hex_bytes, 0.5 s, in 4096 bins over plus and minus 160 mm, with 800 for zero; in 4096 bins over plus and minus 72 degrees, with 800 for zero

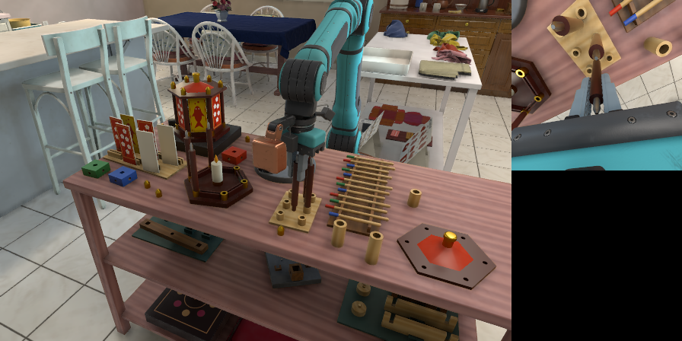R 96 433 712, 0 100 0, 74 0 -68, 16. Camera 1336, 0 51 86, 100 0 0

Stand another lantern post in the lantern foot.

8F932D663800800800FFA
